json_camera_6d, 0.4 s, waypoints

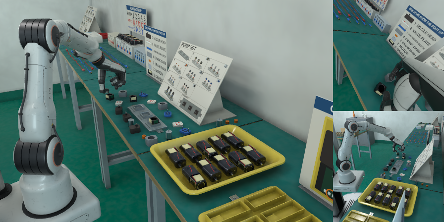R -274 -99 1529, 2 91 41, 63 -33 70, 23, tips 24 35 154, 24 98 157, 9 62 105, -14 57 94, -30 55 85. Base. Camera 585, -2 -91 -42
{"arm": {"position": [-0.274, -0.099, 1.529], "rotation": [-0.774, -0.244, 0.584, 0.632, -0.335, 0.699], "gripper": 0.023, "thumb": [0.024, 0.035, 0.154], "index": [0.024, 0.098, 0.157], "middle": [0.009, 0.062, 0.105], "ring": [-0.014, 0.057, 0.094], "little": [-0.030, 0.055, 0.085]}, "base": [0.000, 0.000, 0.000]}

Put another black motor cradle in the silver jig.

{"arm": {"position": [-0.289, -0.079, 1.540], "rotation": [-0.750, -0.255, 0.610, 0.660, -0.324, 0.678], "gripper": 0.023, "thumb": [0.024, 0.036, 0.154], "index": [0.024, 0.098, 0.157], "middle": [0.009, 0.062, 0.105], "ring": [-0.014, 0.057, 0.094], "little": [-0.030, 0.056, 0.084]}, "base": [0.000, 0.000, 0.000]}
